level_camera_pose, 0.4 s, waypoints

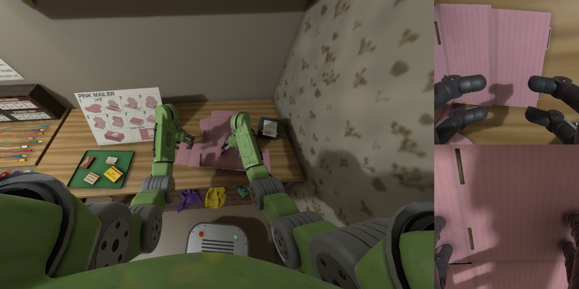R 103 760 444, 0 100 1, -100 0 8, 126, tips 19 -74 146, 18 74 147, -18 74 147, -18 -74 147. L -184 719 453, 11 99 -1, -99 11 8, 39, tips 19 28 131, 18 -28 130, -18 -28 130, -18 28 130. Base. Camera 775, 0 84 54, 100 0 0
R526690361500600501400500508126t500500500i500500500m500500500r500500500 L454680363511599499401511508039t500500500i500500500m500500500r500500500 B500500500

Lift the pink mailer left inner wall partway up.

R526694360500600500400500507118t499510504i500492503m500498501r500505502 L447693363511599499401511508040t500501500
